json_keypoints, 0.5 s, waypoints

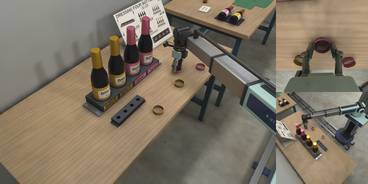R 772 -425 27, 0 0 -100, 0 -100 0, 52. Camera 263 581 911, 44 -56 -70, -78 -62 0
{"arm": {"points": [772.4, -425.0, 146.9, 772.6, -389.5, 26.8, 772.2, -461.2, 26.9]}}

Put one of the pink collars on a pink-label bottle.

{"arm": {"points": [796.7, -412.0, 347.0, 796.9, -378.3, 226.9, 796.6, -446.3, 227.1]}}
